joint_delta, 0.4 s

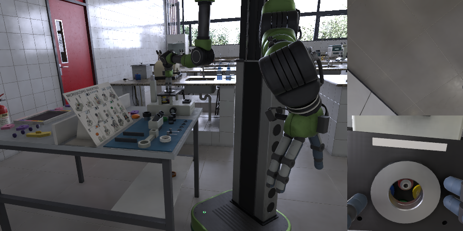R joints 83 -4 99 -27 -67 -134, 87 -629 166, 2 2 -100, 57 82 2, 86, tips 0 -52 145, 12 51 147, -12 51 147. L joints 41 33 50 -27 -113 -45, 443 593 176, 0 0 -100, -100 0 0, 126, tips 0 75 145, 12 -74 147, -12 -74 147. Torso joints 819. Base. Camera 889 856 438, -47 -84 -27, -87 50 -4

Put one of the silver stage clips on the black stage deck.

R500499515503487493499t500500500i500500500m500500500 B500500500
